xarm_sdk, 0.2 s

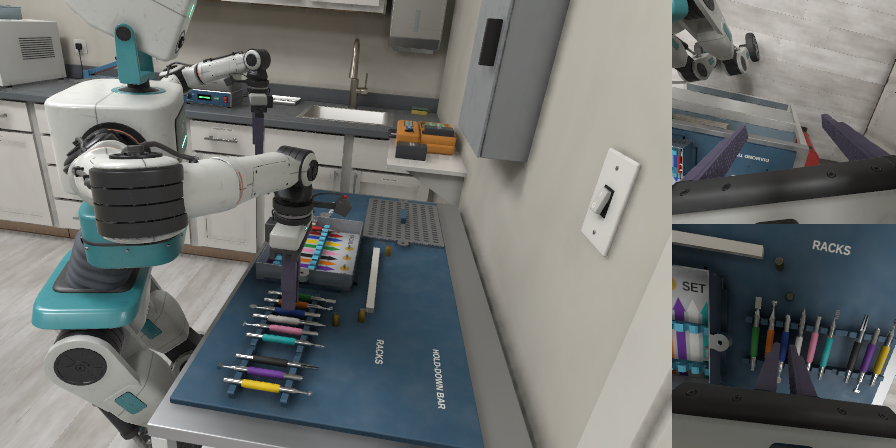R 346 -297 58, 0 0 -100, -35 -94 0, 15. L 329 400 160, 0 0 -100, 0 100 0, 128. Base. Camera 246 -973 533, 23 88 -42, 97 -22 7
right.set_servo_cartesian([346.3, -297.3, 57.9, 179.9, 0.0, -20.6])
right.set_gripper_position(99)
left.set_servo_cartesian([329.3, 400.2, 159.8, -179.9, -0.1, -180.0])
left.set_gripper_position(850)
base.move(0.0, 0.0, 0.0)

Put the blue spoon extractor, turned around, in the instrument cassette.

right.set_servo_cartesian([346.5, -297.2, 41.5, 180.0, -0.1, -20.7])
left.set_servo_cartesian([329.4, 400.1, 159.8, -179.9, -0.1, -180.0])
